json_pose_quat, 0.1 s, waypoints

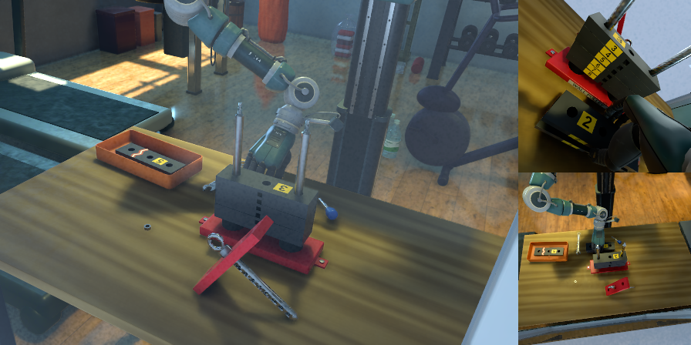R 353 -93 846, -2 -10 -100, 100 -8 -1, 49, tips 16 15 124, 21 78 126, 4 81 125, -13 82 121, -28 75 109. Base. Camera 1184 241 1395, -80 -35 -49, -44 90 7
{"arm": {"position": [0.353, -0.093, 0.846], "rotation": [0.030, 0.735, 0.676, -0.038], "gripper": 0.049, "thumb": [0.016, 0.015, 0.124], "index": [0.021, 0.078, 0.126], "middle": [0.004, 0.081, 0.125], "ring": [-0.013, 0.082, 0.121], "little": [-0.028, 0.075, 0.109]}, "base": [0.000, 0.000, 0.000]}

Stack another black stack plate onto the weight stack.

{"arm": {"position": [0.354, -0.090, 0.865], "rotation": [0.032, 0.731, 0.681, -0.037], "gripper": 0.034, "thumb": [0.017, 0.046, 0.116], "index": [0.020, 0.059, 0.121], "middle": [0.004, 0.070, 0.123], "ring": [-0.012, 0.078, 0.121]}}
